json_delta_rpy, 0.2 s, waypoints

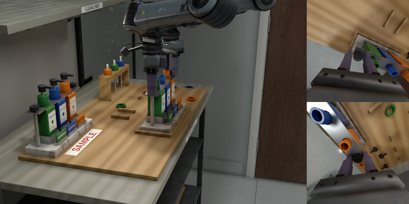R 342 -68 170, 0 0 -100, 91 -41 0, 35. L 339 169 169, 0 -1 -100, 25 -97 0, 35. Base. Camera -42 1366 580, 28 -90 -34, -95 -30 0

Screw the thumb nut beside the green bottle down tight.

{"right": {"position": {"x": 0.3, "y": 0.2, "z": -0.3}, "rotation": {"roll": 0.5, "pitch": 0.0, "yaw": 28.5}}, "left": {"position": {"x": 0.2, "y": -1.0, "z": 0.0}, "rotation": {"roll": 0.0, "pitch": -0.5, "yaw": 28.5}}, "base": {"forward": 0.1, "left": 0.1, "turn_left": 0.0}}
